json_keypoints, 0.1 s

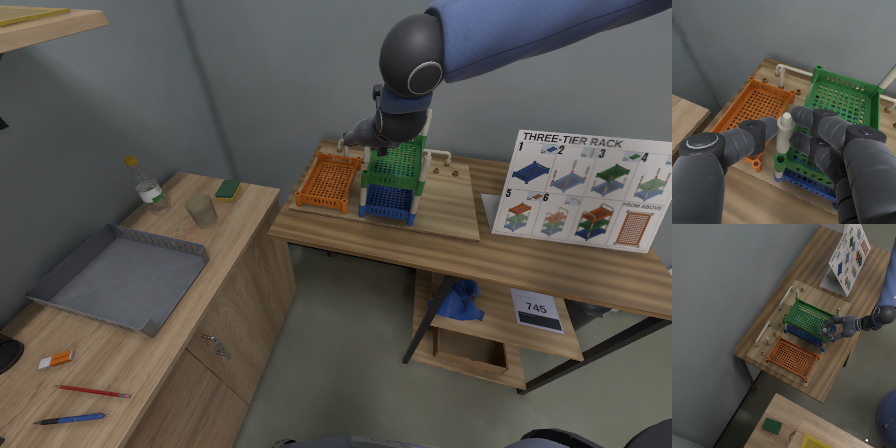R 761 -118 277, 80 4 -60, 6 -100 1, 11, tips 0 -17 176, 15 16 178, -15 17 178. Base. Camera 137 -9 629, 69 -3 -72, -5 -100 0
{"arm": {"points": [664.3, -123.6, 348.0, 759.7, -103.0, 276.4, 761.5, -133.6, 276.6], "thumb": [0.0, -16.9, 176.0], "index": [15.2, 15.7, 177.6], "middle": [-15.2, 16.8, 177.7]}, "base": [0.0, 0.0, 0.000]}

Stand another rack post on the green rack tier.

{"arm": {"points": [662.2, -123.6, 345.7, 757.8, -108.5, 274.0, 759.0, -128.5, 274.2], "thumb": [0.0, -9.1, 173.2], "index": [15.2, 9.4, 175.4], "middle": [-15.2, 10.5, 175.7]}}
